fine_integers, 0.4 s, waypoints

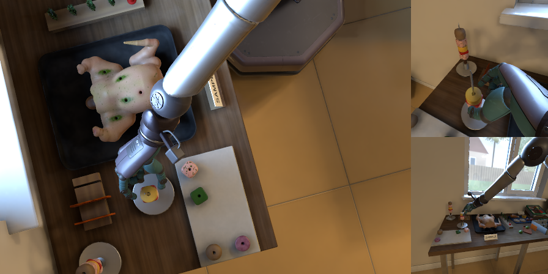R 741 218 130, 26 54 -80, 90 -43 0, 29, tips 15 16 124, 15 78 125, 6 43 73, -10 41 62, -22 40 57. Camera 667 311 1333, -7 -7 -99, -69 72 0
74067,21769,13014,-22869,-14401,-7613,2937,1534,1610,12447,1516,7758,12548,584,4337,7336,-1032,4064,6223,-2212,4026,5721

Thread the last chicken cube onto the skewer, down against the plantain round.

68717,19581,14275,-21833,-15888,-6983,2896,1528,1658,12448,1513,7720,12546,596,4329,7419,-1030,4055,6487,-2183,3966,5845
